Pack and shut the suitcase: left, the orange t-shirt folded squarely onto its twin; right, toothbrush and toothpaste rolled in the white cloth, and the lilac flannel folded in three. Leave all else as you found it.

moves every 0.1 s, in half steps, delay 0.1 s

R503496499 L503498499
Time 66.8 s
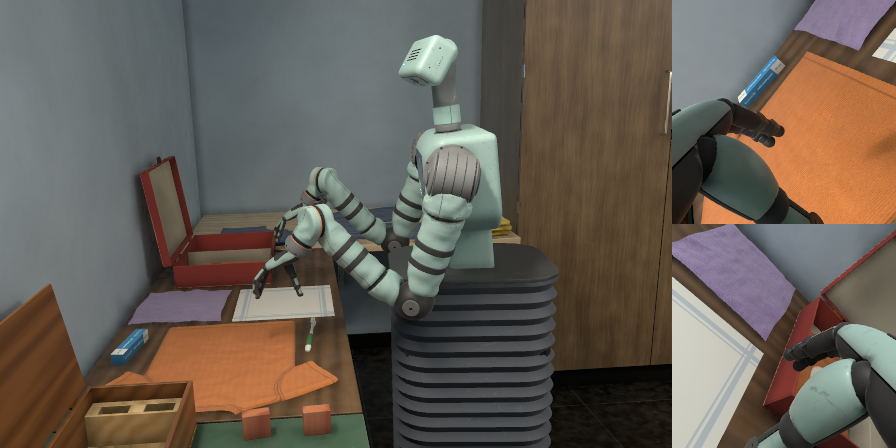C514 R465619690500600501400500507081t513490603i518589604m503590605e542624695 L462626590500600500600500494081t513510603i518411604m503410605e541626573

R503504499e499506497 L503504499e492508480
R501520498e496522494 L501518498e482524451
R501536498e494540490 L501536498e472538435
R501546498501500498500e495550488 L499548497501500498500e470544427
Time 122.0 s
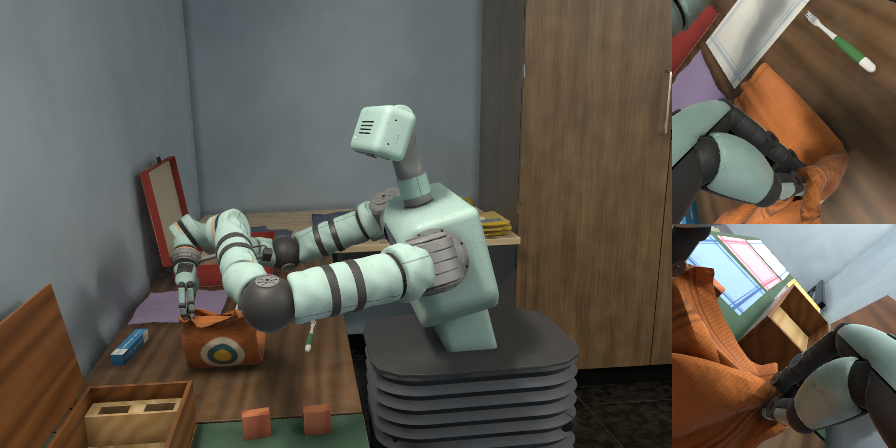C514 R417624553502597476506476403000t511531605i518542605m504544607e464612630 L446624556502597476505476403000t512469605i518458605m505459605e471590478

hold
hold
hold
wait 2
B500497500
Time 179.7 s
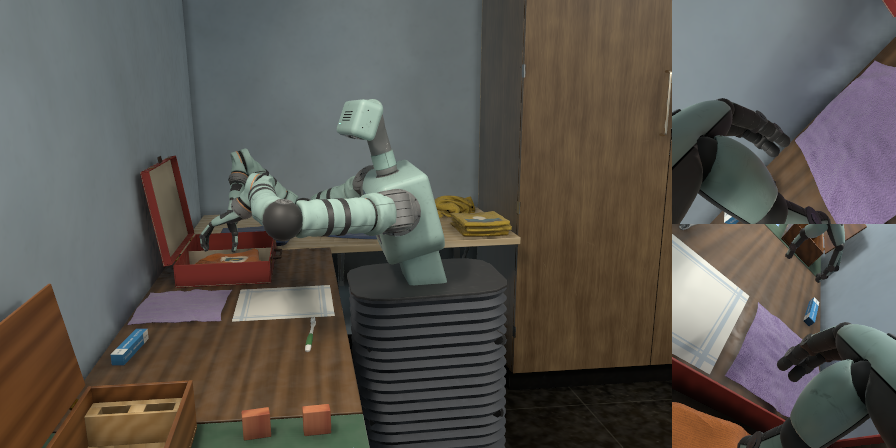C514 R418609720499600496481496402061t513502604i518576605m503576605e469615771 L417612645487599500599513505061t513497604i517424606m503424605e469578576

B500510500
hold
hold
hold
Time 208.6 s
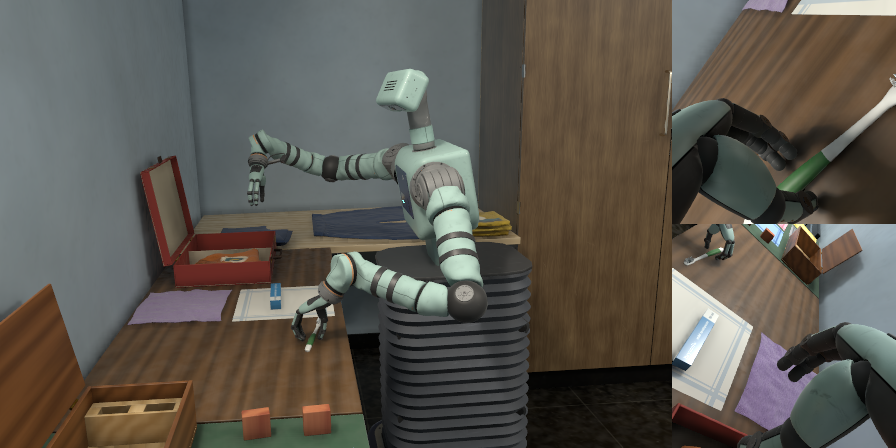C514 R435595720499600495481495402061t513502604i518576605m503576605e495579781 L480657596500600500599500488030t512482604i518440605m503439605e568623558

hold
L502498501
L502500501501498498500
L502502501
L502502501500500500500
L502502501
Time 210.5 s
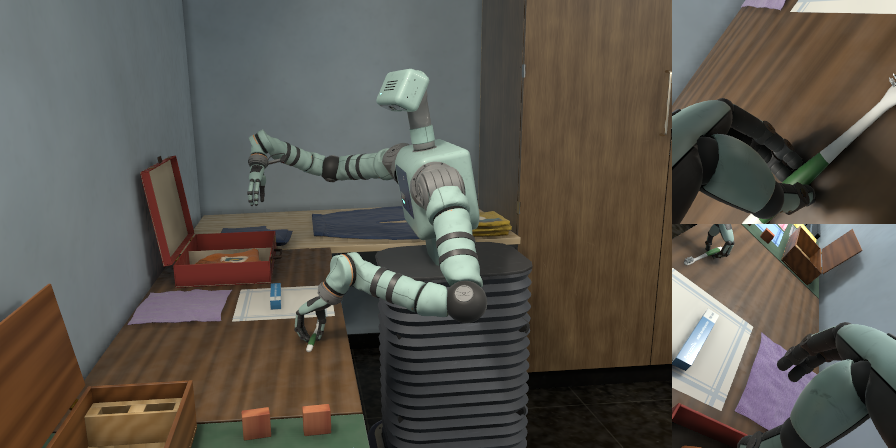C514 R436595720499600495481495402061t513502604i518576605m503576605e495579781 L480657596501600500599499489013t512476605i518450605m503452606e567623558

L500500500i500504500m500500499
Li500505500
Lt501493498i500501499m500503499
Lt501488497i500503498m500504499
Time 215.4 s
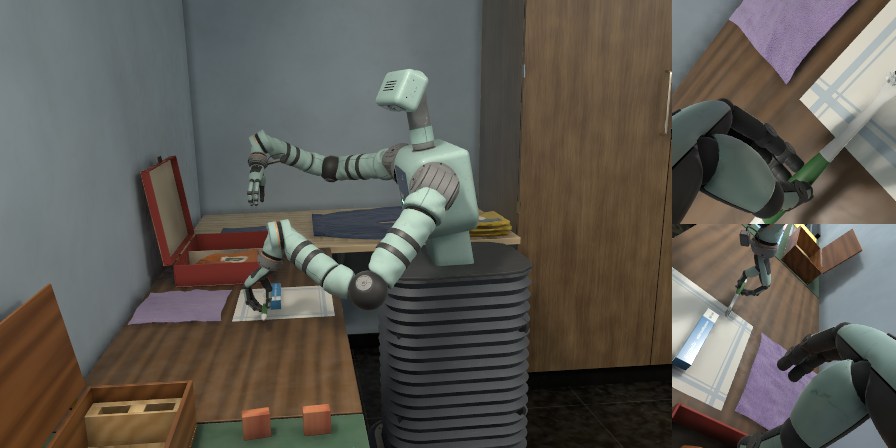C514 R435595720499600495480495402061t513502604i518576605m503576605e495579781 L446647625522598501597478505007t513474604i518454605m503454605e516622579

L476502557501496489500
L485502557502496492500
L490502555502496492500
L494504555501498494500
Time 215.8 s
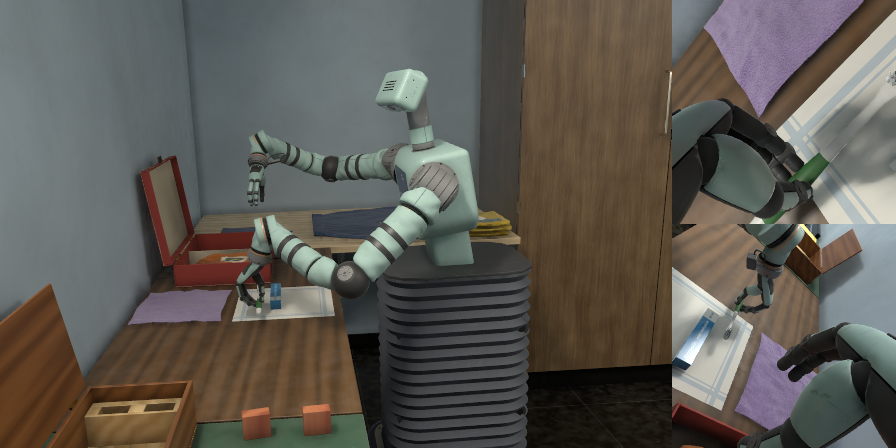C514 R435595720499600495480495402061t513502604i518576605m503576605e495579781 L441648639530595503595470508007t513474604i518454605m503454605e506620592

L498506557500500496500
L501506556500500496500
L502508550503500495500
L503512539503500495500t501491497i500503499m500502499
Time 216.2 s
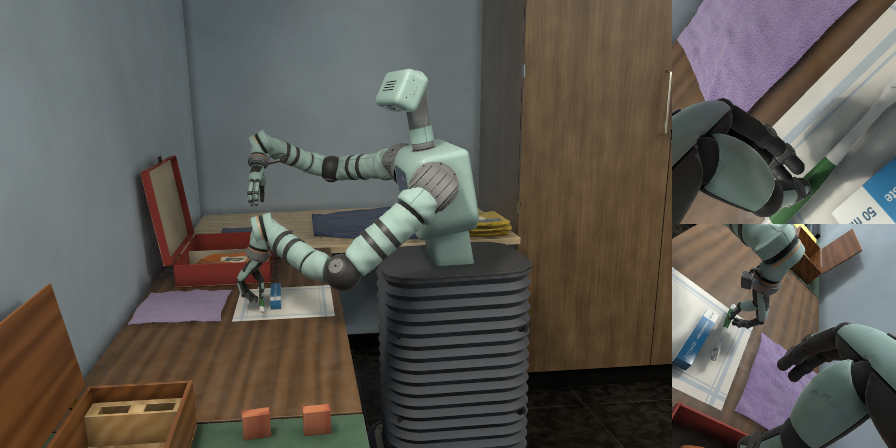C514 R435595720499600495480495402061t513502604i518576605m503576605e495579781 L440650653535594503593465508000t513467603i517458603m503457604e501618604

L503512530502500496500
L502512519t500504502i500497502m500499502
L503506508500500500500t500502503i500500502m500501502
Lt500501502i500501501
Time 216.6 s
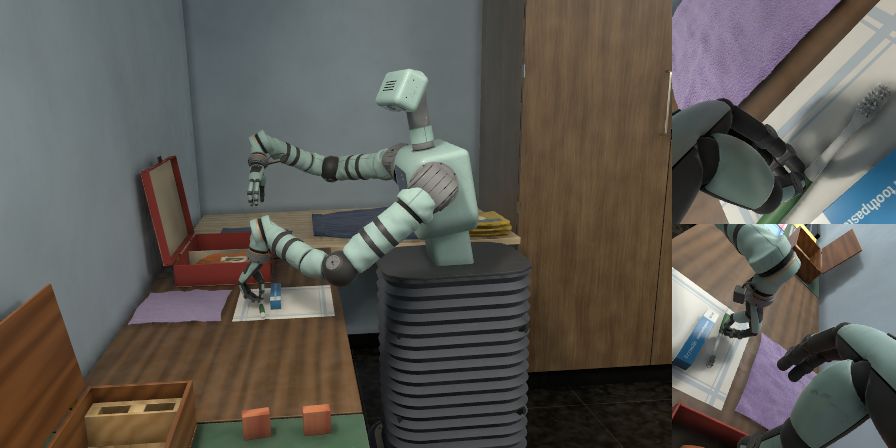C514 R435595720499600495480495402061t513502604i518576605m503576605e495579781 L440653658537593503592463508000t512468604i518455605m503457605e500617608

Lt500497501i500503500
L502496496t500502500i500495500m500493500
L502494492499500502500t500509500i500486501m500488500
L503490486500498504500t500514500i500484500m500484500
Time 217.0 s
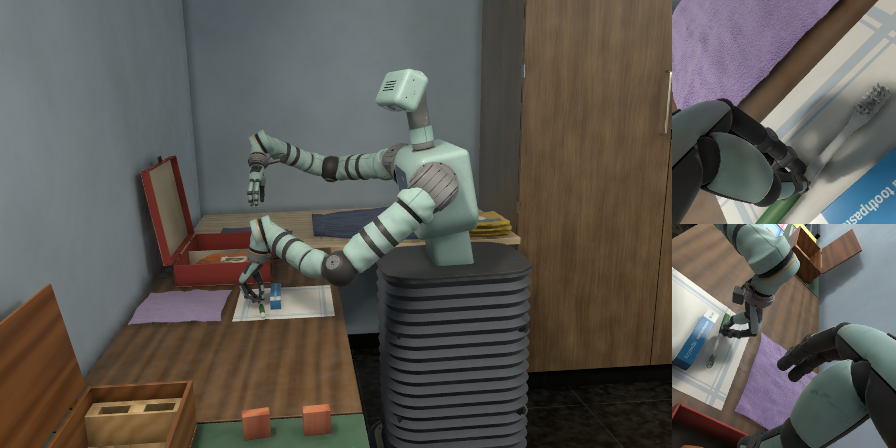C514 R435595720499600495481495402061t513502604i518576605m503576605e495579781 L440653657537593503593463508000t512468605i518455605m503455605e500617608

L502488479499498506500m500488500
L502488474499498506500
L504490470500498509500
L505494469498498513500
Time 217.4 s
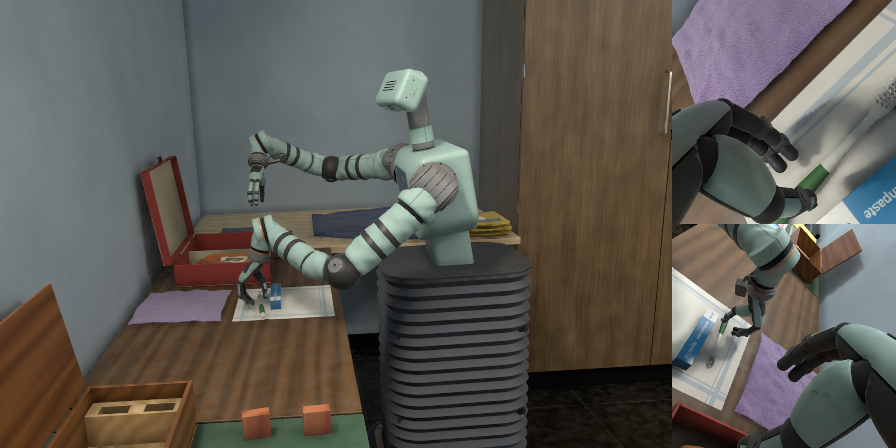C514 R435595720499600495481495402061t513502604i518576605m503576605e495579781 L440651652531595503594469510027t512481605i518441606m503441605e502619603

L507498468498498513500
L511496465499496515500
L512496468499496515500
L513498471498498513500
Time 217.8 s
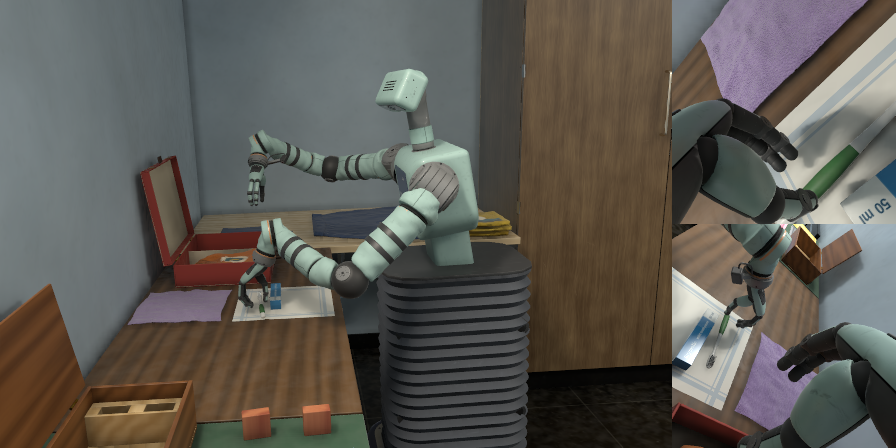C514 R435595720499600495481495402061t513502604i518576605m503576605e495579781 L441651646522598503597478512028t512481605i518441606m503441605e506621597

L513504473498496513500
L513508479498496513500
L510512485497498510500
L507512490498500508500
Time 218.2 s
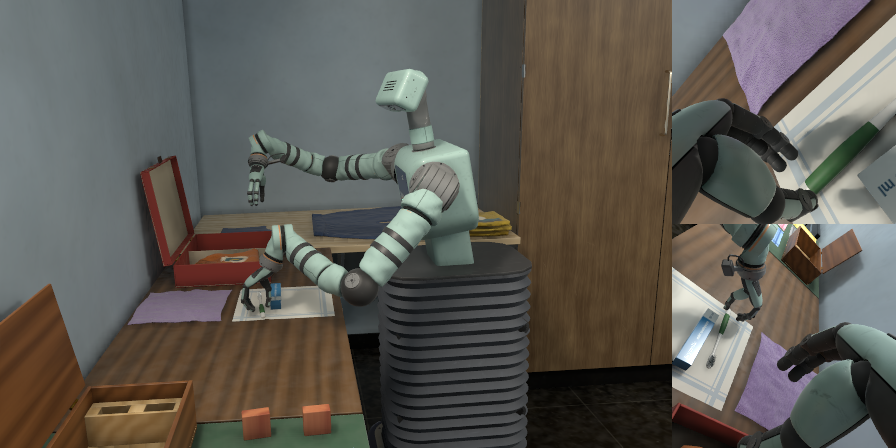C514 R435595720499600495481495402061t513502604i518576605m503576605e495579781 L443653641512599502598488515028t512481605i518441606m503441605e511624591

L504512496
L505512498501500503500
hold
hold
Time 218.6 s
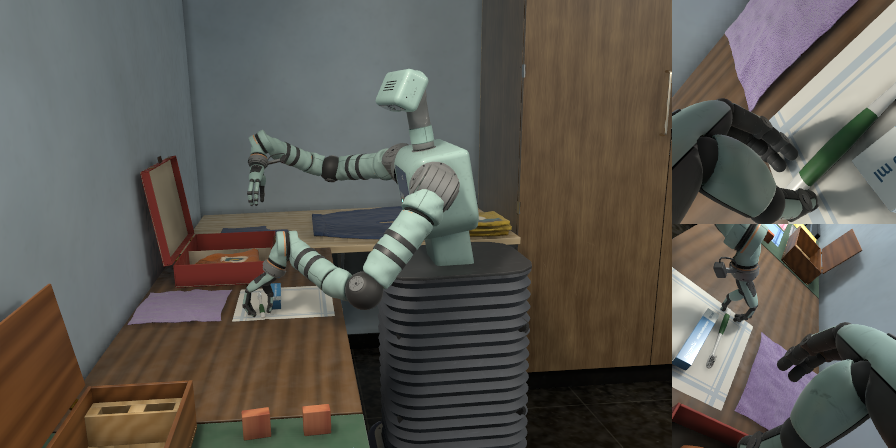C514 R435595720499600495481495402061t513502604i518576605m503576605e495579781 L444656640509600502599491515028t512481605i518441606m503441605e514626589

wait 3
L501498498
hold
L501496498
hold
hold
L504498502497498505500t500494500i500505500m500504500
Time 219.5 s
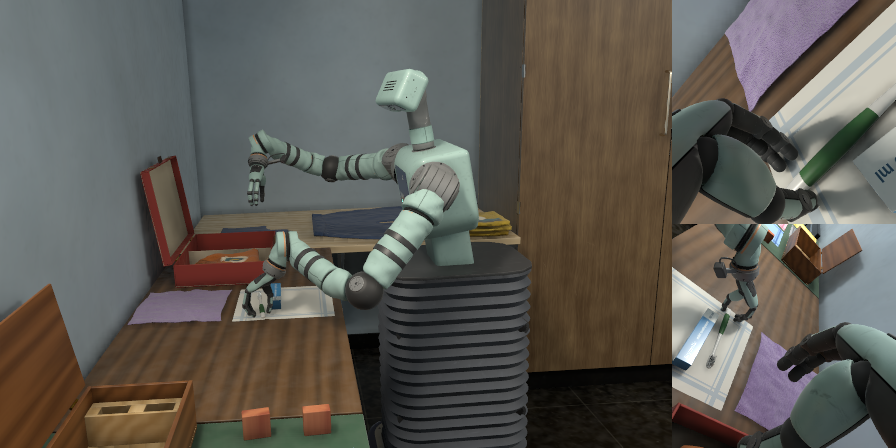C514 R435595720499600495481495402061t513502604i518576605m503576605e495579781 L443656639509600502599491515028t512481605i518441606m503441605e514626589

L506500505496498512500t500493500i500506500m500505500
Lt500493500i500506500m500505500
Lt500494500i500506500m500506500
Lt500494500i500506500m500506500
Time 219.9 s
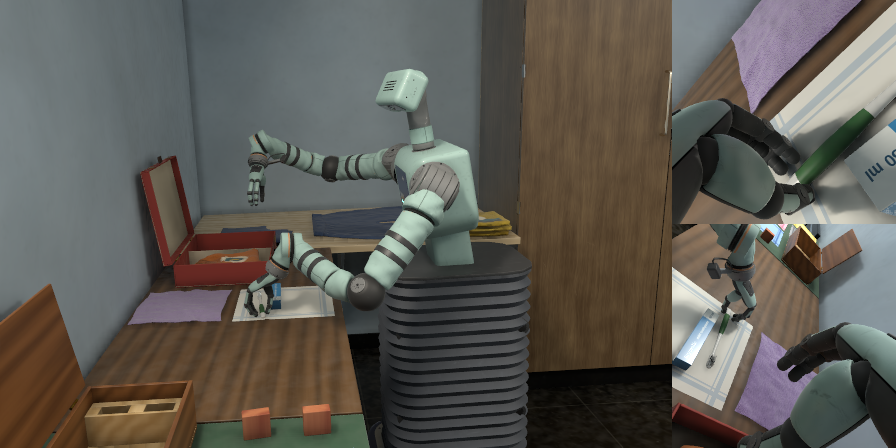C514 R435595720499600495481495402061t513502604i518576605m503576605e495579781 L444657640504600500599496516016t512475605i518446606m503446605e515627589

Lt500494500i500506500m500506500
Lt500499500i500502500m500506500
Lt501496499i500504499m500501499
Lt501492497i500505498m500501499
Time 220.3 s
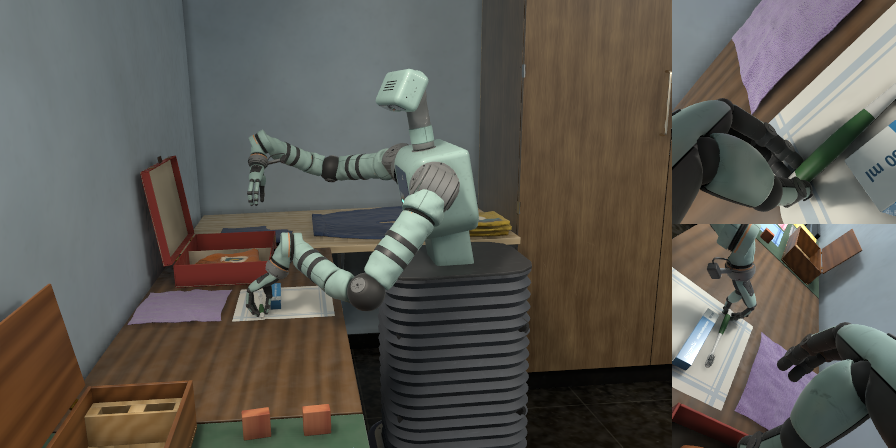C514 R435595720499600495481495402061t513502604i518576605m503576605e495579781 L444656640504600500599496516010t512473606i518450606m503451606e515627589

Lt501491497
Lt500491497i499506498m500502499
hold
hold
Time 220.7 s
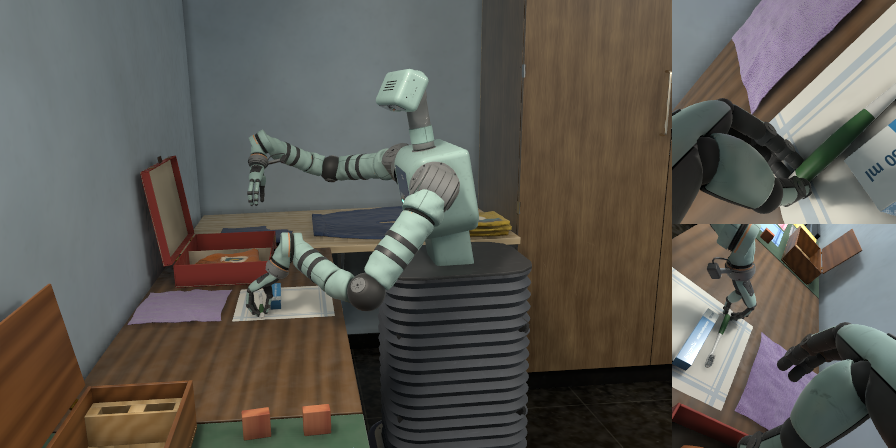C514 R435595720499600495481495402061t513502604i518576605m503576605e495579781 L444656640504600500599496516007t512471605i518451606m503451605e515627589

L503498504499502502500
L504498506
L504498511500504500500
L504500513500506500500
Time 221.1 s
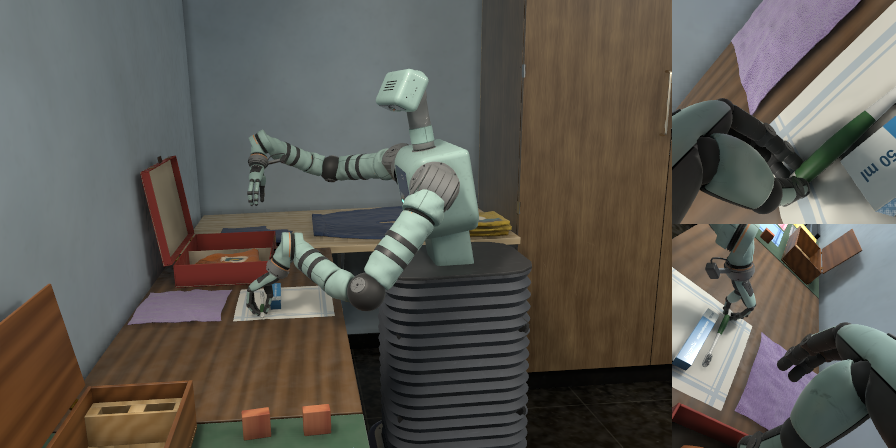C514 R435595720499600495481495402061t513502604i518576605m503576605e495579781 L444656641503600500599497514006t512470604i517451606m503451605e515627590

L505500516502506501500
L506498519502506501500
L507498517500508500500t503494498m501503499
L505500516500506500500
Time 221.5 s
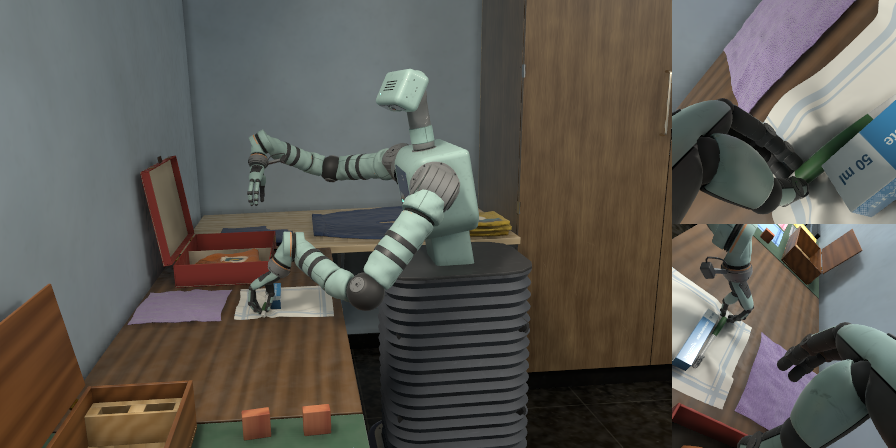C514 R435595720499600495481495402061t513502604i518576605m503576605e495579781 L445656645503600500599497510006t511470604i517451606m503451605e514627591

L504500513500504500500
L504498509500504500500
hold
L502500501
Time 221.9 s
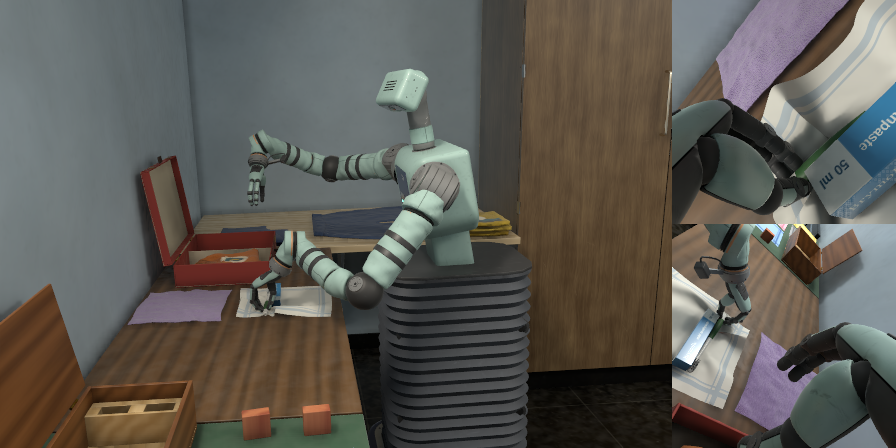C514 R435595720499600495481495402061t513502604i518576605m503576605e495579781 L445656647503600500600497506006t512470604i517451606m504452605e514627592

hold
hold
Lt501493499
hold
hold
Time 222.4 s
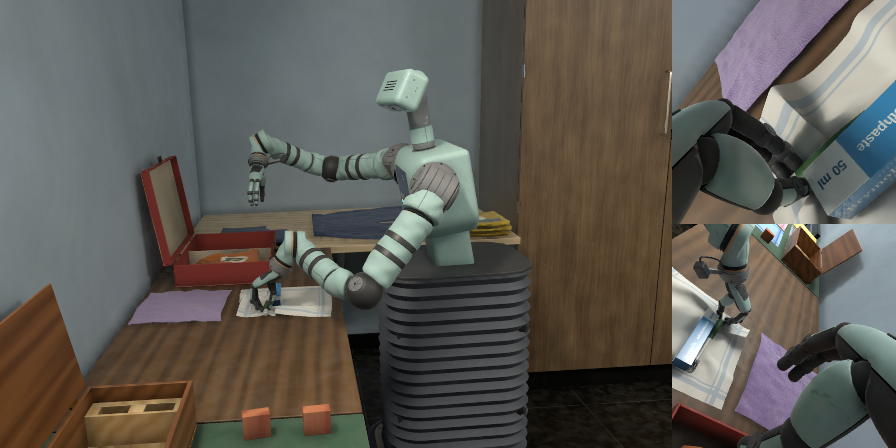C514 R435595720499600495480495402061t513502604i518576605m503576605e495579781 L445656648503600500600497506006t512470604i517452606m504452605e514627592

hold
hold
L501498498
hold
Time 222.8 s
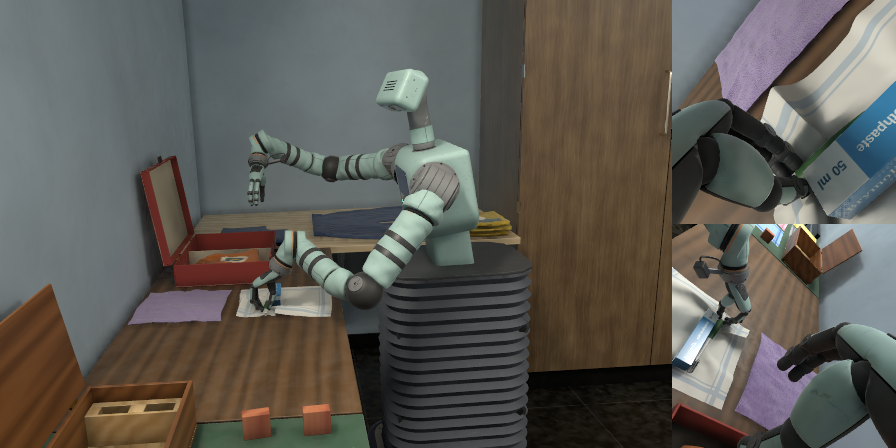C514 R435595720499600495481495402061t513502604i518576605m503576605e495579781 L445656648503600500600497506006t512470605i517452606m504452605e514627592

hold
L503498499
hold
L501498498
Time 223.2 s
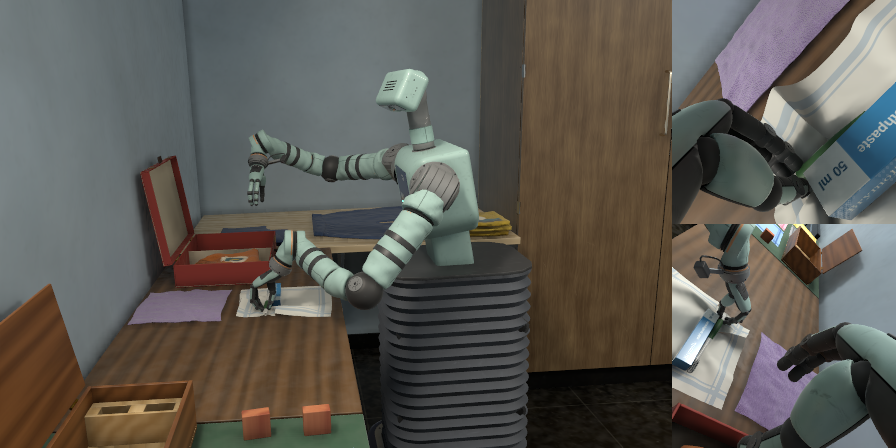C514 R435595720499600495481495402061t513502604i518576605m503576605e495579781 L445656648503600500600497506005t512470605i517452605m504452605e514627592

hold
hold
hold
hold
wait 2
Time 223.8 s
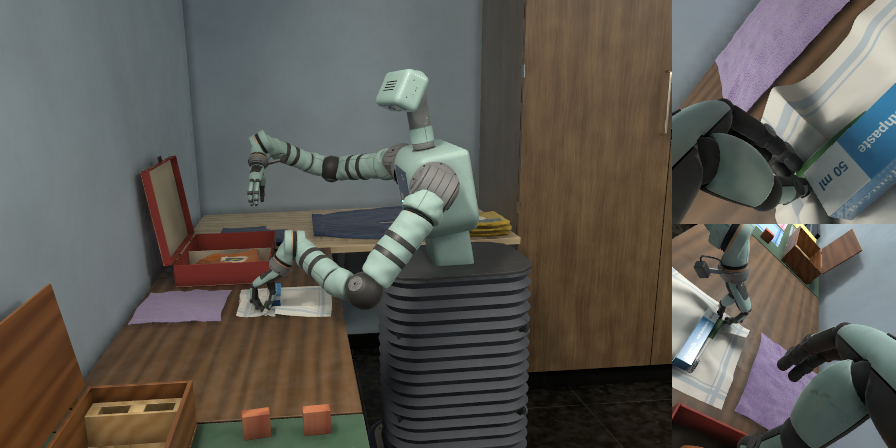C514 R435595720499600495480495402061t513502604i518576605m503576605e495579781 L445656648503600500600497506005t512470605i517452605m504452605e514627592

hold
L503498499500500504500t501496499i500502500m500501500
L504500502501500507500t500499500i500501500m500501500
Lt500501500i500499500m500499500
Lt500502500i500498500m500498500
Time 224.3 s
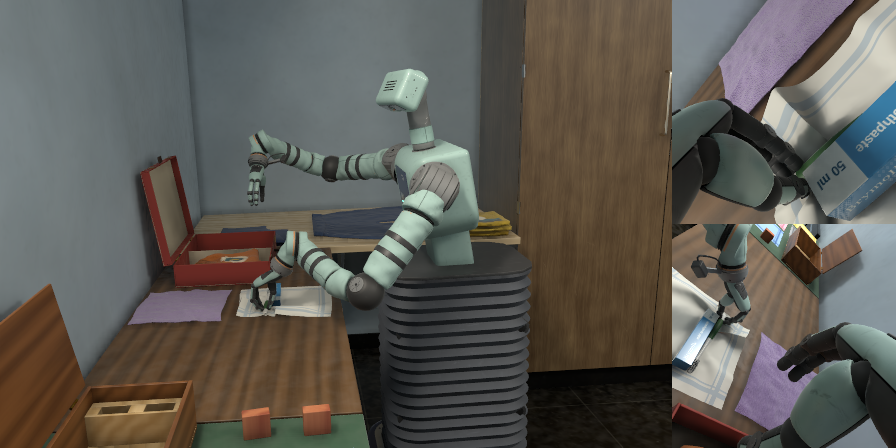C514 R435595720499600495481495402061t513502604i518576605m503576605e495579781 L445656648500600500600500506006t512471605i517452606m504452605e515627592

Lt500502500i500497500m500497500
Lt500503500i500497500m500496500
Lt501508500i500492500m500493500
Lt501511499i500491499m500491500
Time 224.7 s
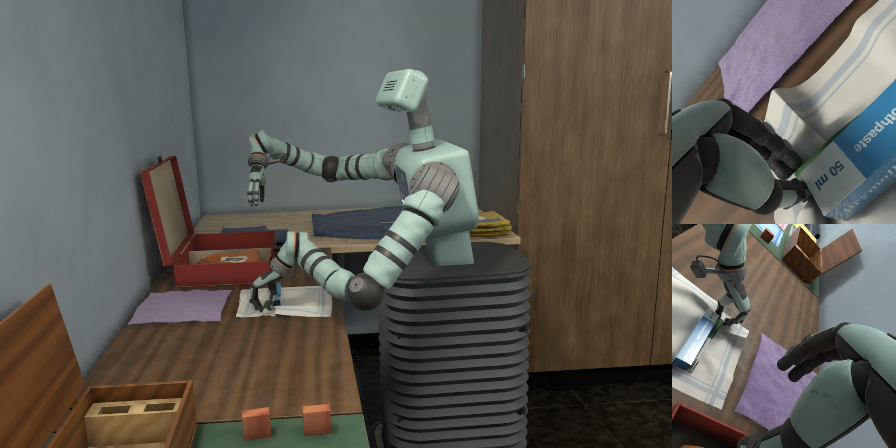C514 R435595720499600495481495402061t513502604i518576605m503576605e495579781 L445657648500600500600500506012t512473605i517449606m504449605e515627592

Lt501508499
Lt500503500i500496500
hold
Lt500499500
hold
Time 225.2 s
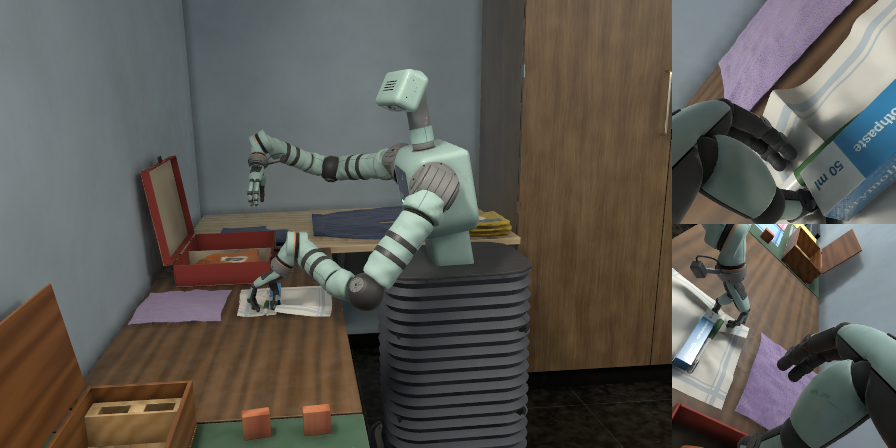C514 R435595720499600495480495402061t513502604i518576605m503576605e495579781 L445657648500600500600500506028t512481605i517440605m504440605e515627592

hold
hold
L503500499
L504502497499500502500
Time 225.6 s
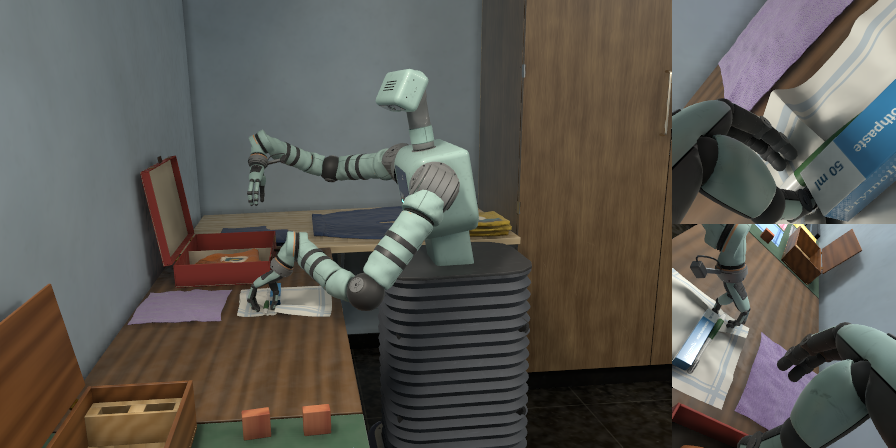C514 R435595720499600495480495402061t513502604i518576605m503576605e495579781 L445657648500600500600500506028t512481604i517440605m504440605e515627592

L502502496
L503500495
L502500492
L503500490
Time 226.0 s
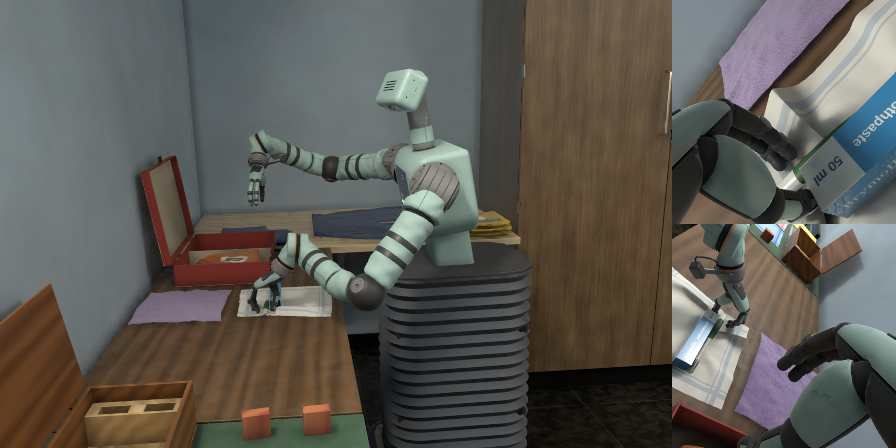C514 R435595720499600495481495402061t513502604i518576605m503576605e495579781 L446657647499600500600501506028t513481604i517440605m504440605e515627591

L502500487
L503500486i501500500
L503498486
L502498487
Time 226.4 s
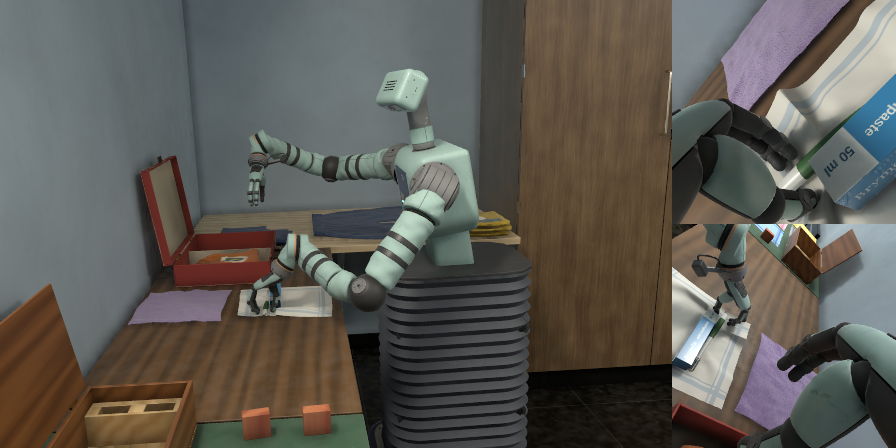C514 R435595720499600495481495402061t513502604i518576605m503576605e495579781 L446657645499600500600501506027t513480604i518441605m504440605e516627589

L504498488
L504500488
L502498492
L501498494t499501501i499500500
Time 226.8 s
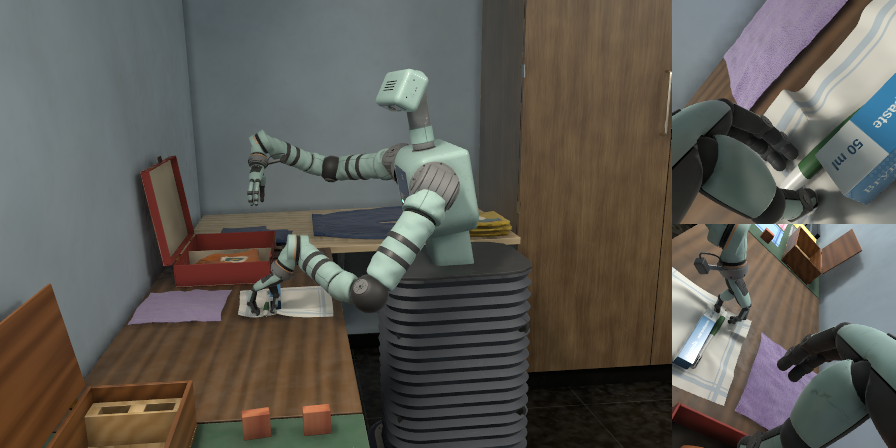C514 R435595720499600495481495402061t513502604i518576605m503576605e495579781 L446657643500600500600500506027t513480604i518441605m504440605e517627587

hold
hold
Lt499501500
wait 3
L502490496
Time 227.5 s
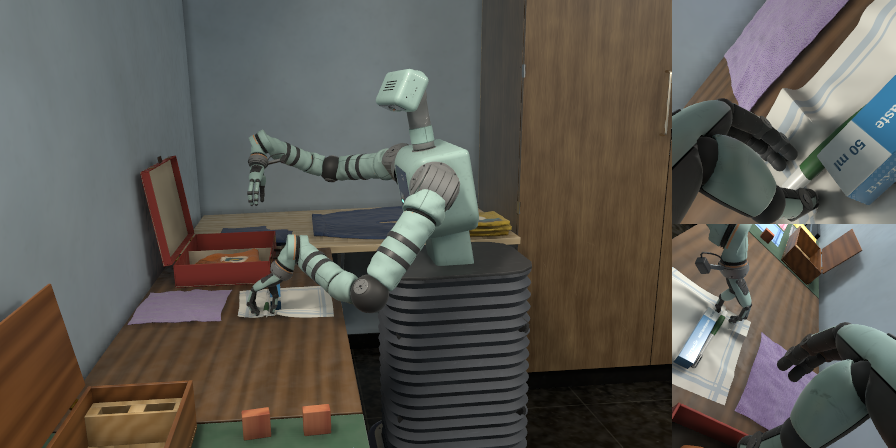C514 R435595720499600495481495402061t513502604i518576605m503576605e495579781 L446657642500600500600500506027t513481605i517441605m504440605e517627587

L502478496
L498468495500504500500
L496464491501506498500
L495468488500506500500
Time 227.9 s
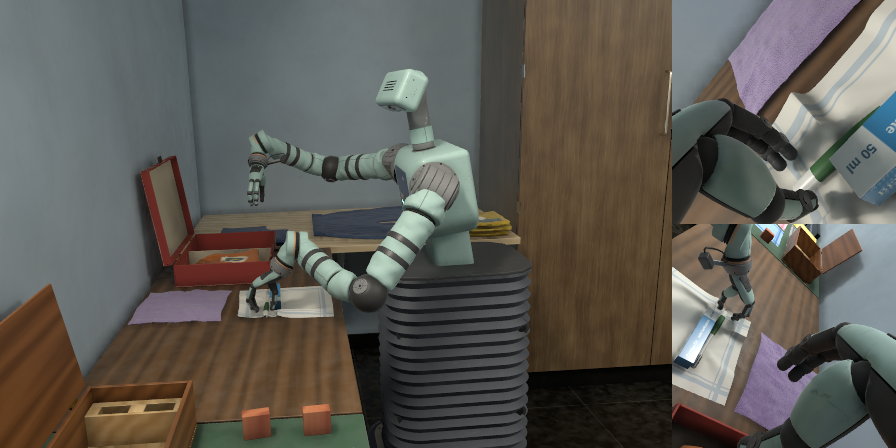C514 R435595720499600495481495402061t513502604i518576605m503576605e495579781 L445654642500600500600500505028t512481605i517441605m504440605e516626587

L494476490500506500500t500499500
L495486493
hold
L503496499
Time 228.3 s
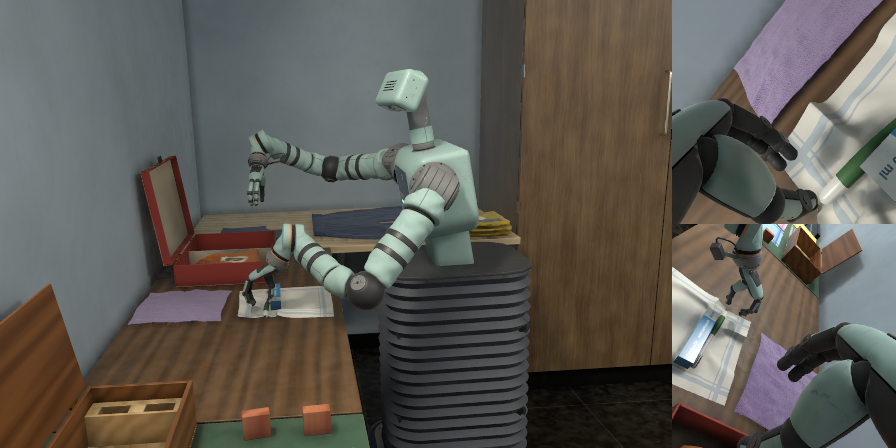C514 R435595720499600495480495402061t513502604i518576605m503576605e495579781 L444649640500600500600500501028t512481605i517441605m504440605e514624585

hold
Rt500504500i500497500m500497500 Lt500501500i500499500m500499500
R501504494500506500500t500510500i500492500m500492500 L498496499500502500500
R499510488500510500500t500513500i500488500m500488500 L495496497500504500500
R496516485503514499500t500512500i500488500m500488500 L492494498502504501500
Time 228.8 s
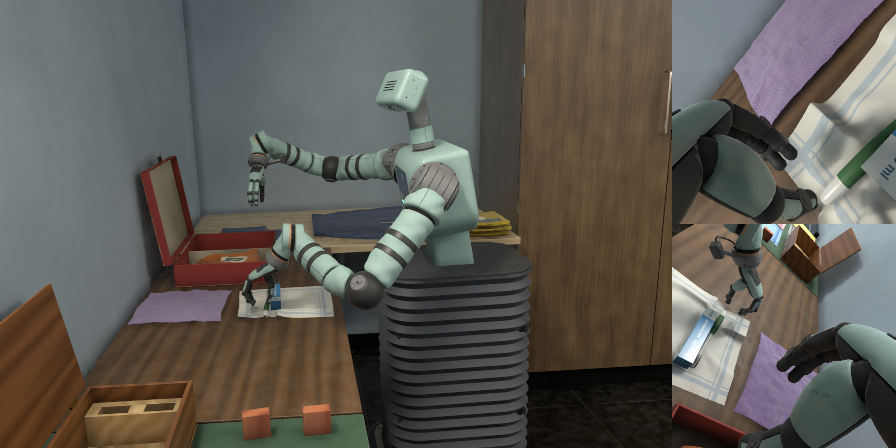C514 R435596719499600495478495403051t513508604i518571605m503571605e495580781 L443648640500600500600500500029t512481605i517440605m504440605e514623585

R496520482503520499500t500504500i500498500m500499500 L491494500502504501500
R494526477503522499500t501514498i499492499m500496499 L489494499500506500500
R493532474503526499500t500501500i500497500m500497500 L487492498499508502500
R493538470503528499500t500502500m500497500 L485492499499508502500
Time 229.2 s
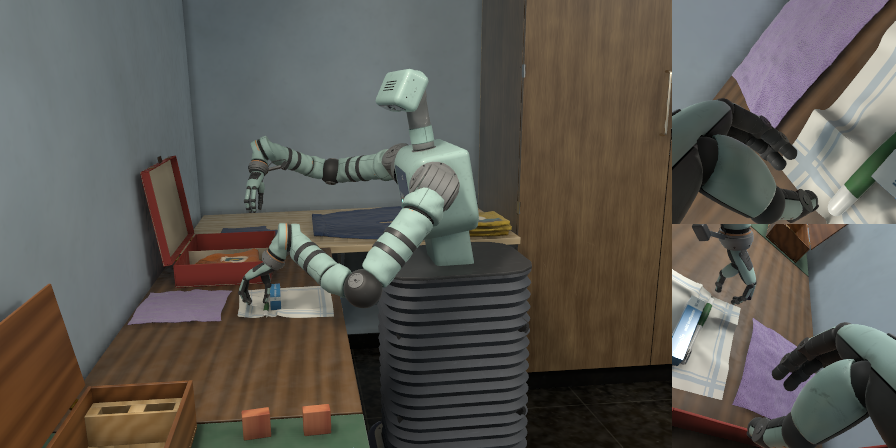C514 R433602715499600498463497407030t513520604i518562605m503564605e495582780 L441648640500600500600500496029t512481605i517440605m504440605e512622584

R492542467503530499500t501512497i500489498m500493499 L485494499500508500500
R490546462503534499500t500499501i500501500m500499500 L485496499500508500500
R490548457503536499500i500502500 L485496499502508501500
R488550452503536499500 L487496500502510501500
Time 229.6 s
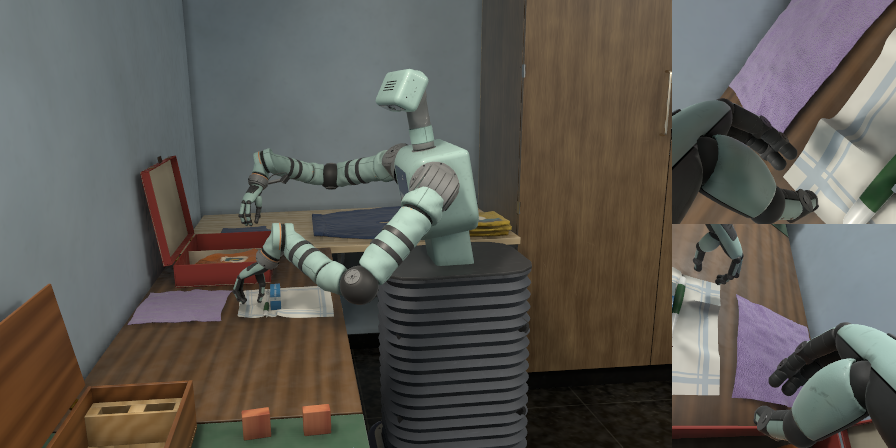C514 R431612707500600500441500419021t514524604i518556605m503559605e493587776 L437647640500600500599500490029t512481605i517440605m504439605e510620584

R489554447500536500500 L488496501500510500500
R489556445500536500500 L487498503500510500500
R491558446502534501500e485542450 L487500503499510502500
R492558453502534501500 L489502504499508502500
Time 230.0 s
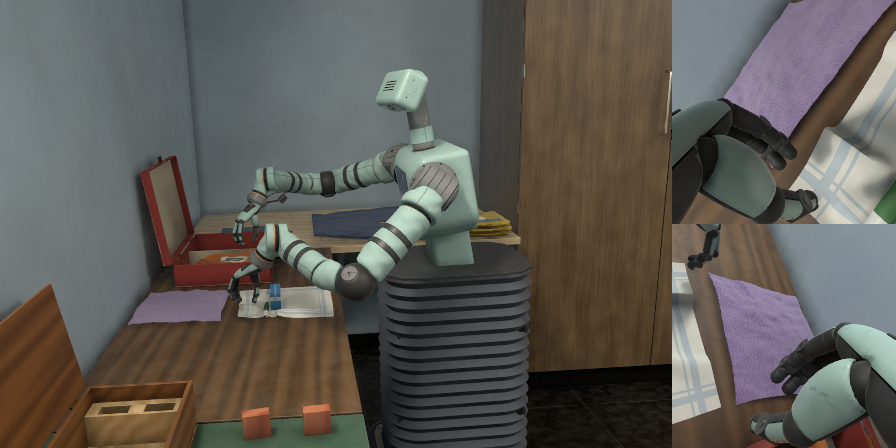C514 R428623697501600500423500436029t513519605i518560605m503560605e490591770 L434647640500600500599500483029t512481605i517440605m504439605e509618584

R494560463500532500500 L491502504500508500500
R497560474499522502500 L492500503500508500500
R500560482501512503500 L494500504502508501500
R500554487502508501500 L496500504502506501500
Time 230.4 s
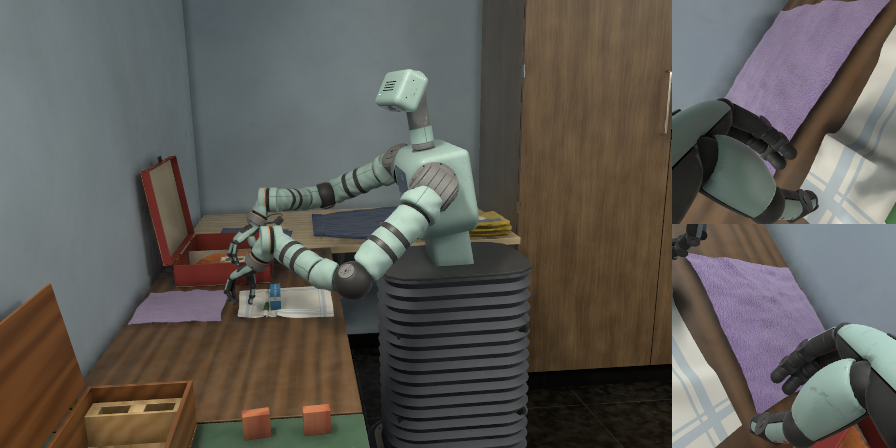C514 R426639688500600500411500455029t513519605i518560605m503560605e490602760 L431649641500600500597500476029t512481605i517440605m504439605e507617585

R501550489500506500500 L496502504500504500500
R501542494500506500500 L498502504500504500500
R502532496 L499500502500504500500
R503516499499502502500
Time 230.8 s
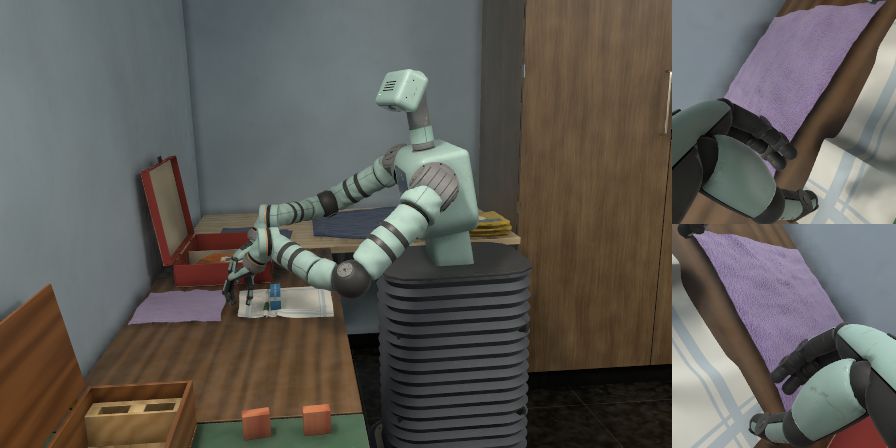C514 R426650686500600500409501460029t513519605i518560605m503560605e491607756 L430650642500600500596500472029t512481605i517440605m504439605e506617585

hold
hold
hold
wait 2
R503502499 L502504501
